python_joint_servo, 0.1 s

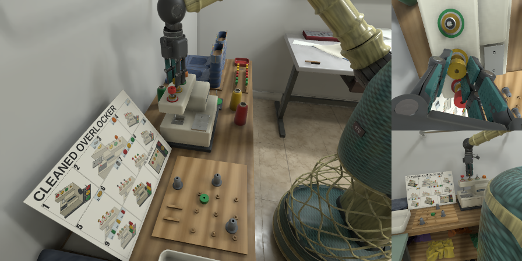R joints 135 17 37 78 -39 -74 155, 859 -132 244, 0 0 -100, -83 55 0, 26. Torso joints 470. Base. Camera 750 582 617, 4 -75 -66, -100 -5 0
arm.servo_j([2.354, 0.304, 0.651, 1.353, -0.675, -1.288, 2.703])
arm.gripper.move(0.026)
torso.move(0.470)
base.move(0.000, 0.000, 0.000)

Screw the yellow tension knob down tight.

arm.servo_j([2.353, 0.306, 0.653, 1.351, -0.676, -1.290, 2.694])
arm.gripper.move(0.037)
